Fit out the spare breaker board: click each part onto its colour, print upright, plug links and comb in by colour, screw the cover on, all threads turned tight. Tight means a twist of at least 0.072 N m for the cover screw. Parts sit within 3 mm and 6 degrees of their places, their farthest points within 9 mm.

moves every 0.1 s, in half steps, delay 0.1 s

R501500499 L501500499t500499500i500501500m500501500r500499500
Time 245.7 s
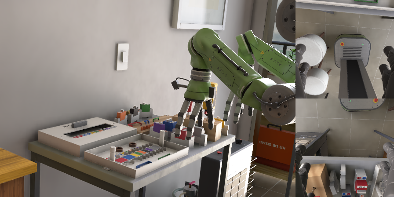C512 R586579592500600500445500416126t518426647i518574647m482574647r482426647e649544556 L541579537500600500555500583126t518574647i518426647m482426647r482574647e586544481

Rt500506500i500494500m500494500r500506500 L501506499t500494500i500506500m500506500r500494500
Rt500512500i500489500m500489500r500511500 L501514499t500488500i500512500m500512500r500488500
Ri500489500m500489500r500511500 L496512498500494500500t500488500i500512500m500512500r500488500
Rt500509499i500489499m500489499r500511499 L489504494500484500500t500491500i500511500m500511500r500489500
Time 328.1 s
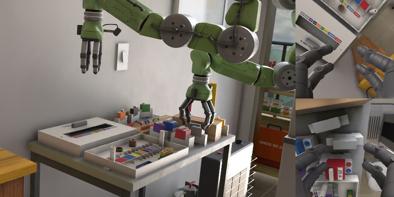C512 R552596612500600500582500443059t518463647i518538647m482538647r482462647e628544605 L457545570500600500500500400039t518527646i518472647m482472647r482528647e524508543

R501528499t500512500i500488500m500488500r500512500
R503518500t500510500i500488500m500488500r500511500
R504510499t500504499i500494499m500494499r500506499
R504506499t500508497i500487496m500489496r500511496
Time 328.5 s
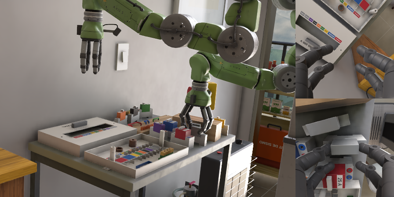C512 R552600612500600500582500443041t518472647i518529647m482525647r482475647e629545605 L457545570500600500500500400039t518527646i518472647m482472647r482528647e524508543

Rt500514495i500480493m500485494r500516494
R503502500m500486495
Rt500517496i500479494m500489497r500511497
Rm500495499
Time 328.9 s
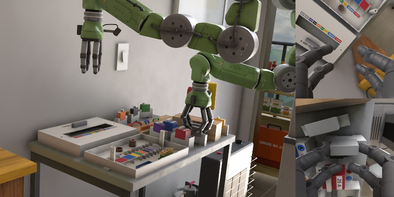C512 R552601612500600500582500443039t518472646i518528646m482510641r482490641e629545605 L457545570500600500500500400039t518527646i518472647m482472647r482528647e524508543

Rt500516496
Rr500501500
hold
R503500500
R503486500
R503470500
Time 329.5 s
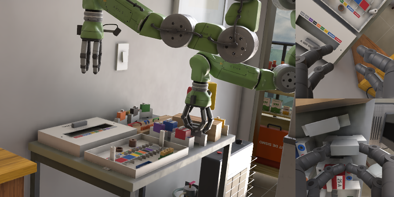C512 R552600612500600500582500443039t518473646i518528646m482508641r482493641e629545605 L457545570500600500500500400039t518527646i518472647m482472647r482528647e524508543

R501452499
R500442497
R495434494
R488432489
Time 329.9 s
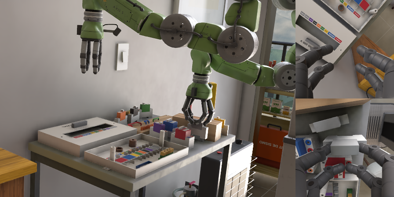C512 R552590611499600500582500443039t518473646i518528646m482508641r482493641e627542606 L457545570500600500500500400039t518527646i518472647m482472647r482528647e524508543

R470438476
R451450463501502499500
R432470451
R421486442
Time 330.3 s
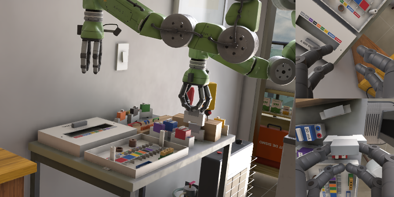C512 R544578606500600501582501443039t518473646i518528646m482508641r482493641e615537606 L457545570500600500500500400039t518527646i518472647m482472647r482528647e524508543

R417494437499502501500
R414496437
R414500440499502501500
R420506446
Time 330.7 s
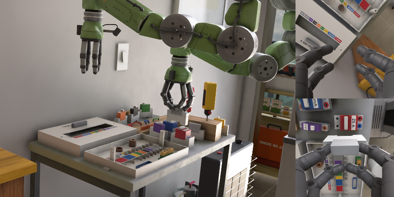C512 R525577592500600501581500442039t518473646i518528646m482508641r482493641e596536602 L457545570500600500500500400039t518527646i518472647m482472647r482528647e524508543

R436528458
R456550472498502504500
R478562487
R495562497
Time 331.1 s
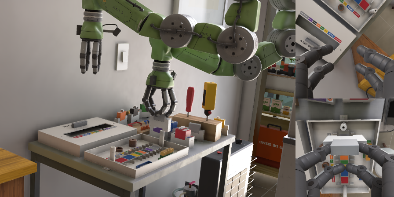C512 R512584584500600501581500441039t518473646i518528646m482508641r482493641e587538599 L456545570500600500500500400039t518527646i518472647m482472647r482528647e524508543

R503552500
R504536502
R504520502
R503508500500500500500
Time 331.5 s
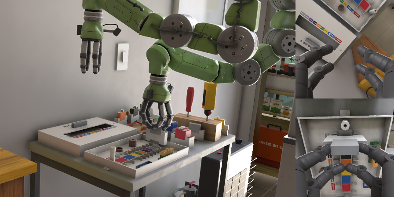C512 R512594584500600500581500441039t518473646i518528646m482508641r482493641e588541599 L457545570500600500500500400039t518527646i518472647m482472647r482528647e524508543

hold
hold
hold
R504500502
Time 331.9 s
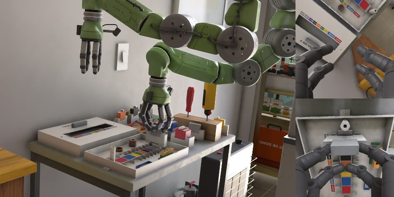C512 R512595584500600500581500441039t518473646i518528646m482508641r482493641e588541599 L456545570500600500500500400039t518527646i518472647m482472647r482528647e524508543

R506502500500500503500
R504504499
hold
R503502500
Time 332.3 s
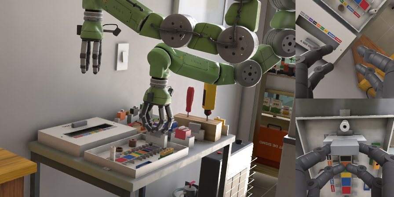C512 R512595584499600500581501441039t518473646i518528646m482508641r482493641e588542599 L457545570500600500500500400039t518527646i518472647m482472647r482528647e524508543

R503504500
R503506500
R503506500
R503508500
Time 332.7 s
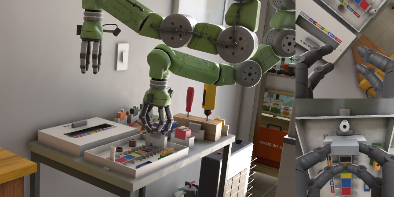C512 R512597584499600500581501441039t518473646i518528646m482508641r482493641e589542599 L457545570500600500500500400039t518527646i518472647m482472647r482528647e524508543

R501506501
R501504501
hold
hold
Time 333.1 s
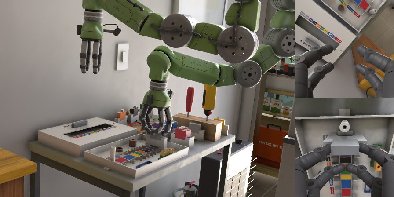C512 R512598584499600500581501441039t518473646i518528646m482508641r482493641e588542599 L457545570500600500500500400039t518527646i518472647m482472647r482528647e524508543

R504506502t500518494i500474491m500496498r500504498
R504512502t500527489i500462484m500485492r500515492
R504516502t500528488i500460482m500484491r500516491
R504520502
R507522502i500460483
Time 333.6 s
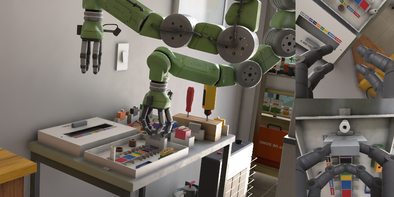C512 R512599584499600500580501441038t518474646i518528646m482506640r482495640e588542599 L457545570500600500500500400039t518527646i518472647m482472647r482528647e524508543

R508526503
R508526503
R510530502
R511530503
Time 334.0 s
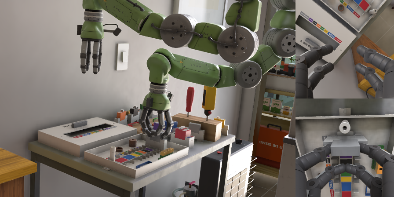C512 R512600584498600501580502441038t518475645i518528645m482506640r482495640e588543599 L457545570500600500500500400039t518527646i518472647m482472647r482528647e524508543

hold
hold
R508518503t500514496i500479495m500493497r500507497
R507506502t500499500i500499500m500499500r500501500
